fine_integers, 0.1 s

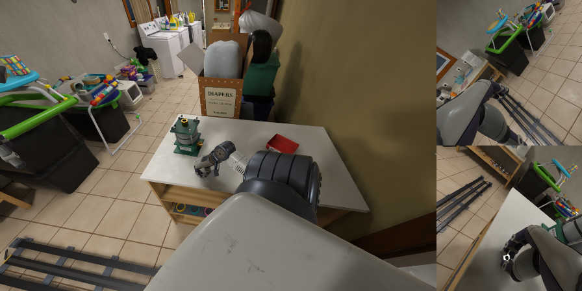R 377 -386 15, 0 0 -100, 95 32 0, 7, tips 15 34 124, 24 58 125, 6 56 125, -10 42 56, -22 42 51. L 625 -5 405, 0 0 -100, -100 0 0, 96, tips 15 12 123, 21 -106 124, 4 -106 125, -13 -107 122, -28 -104 102. Base. Head -58 46. Camera 92 -69 660, 37 -60 -72, -85 -52 0
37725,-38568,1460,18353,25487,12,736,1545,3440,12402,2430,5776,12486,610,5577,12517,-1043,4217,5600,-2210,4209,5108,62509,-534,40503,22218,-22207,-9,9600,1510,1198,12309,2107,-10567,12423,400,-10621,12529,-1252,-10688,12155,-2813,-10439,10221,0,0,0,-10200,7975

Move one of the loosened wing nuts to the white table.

37725,-38568,1360,18357,25483,5,0,1645,4640,12002,2230,5176,12286,610,4977,12217,-1061,4236,5563,-2144,4128,5100,62502,-522,40510,22219,-22206,-7,9600,1510,1198,12309,2107,-10567,12423,400,-10621,12529,-1252,-10688,12155,-2813,-10439,10221,-5,-1,-3,-10194,7973
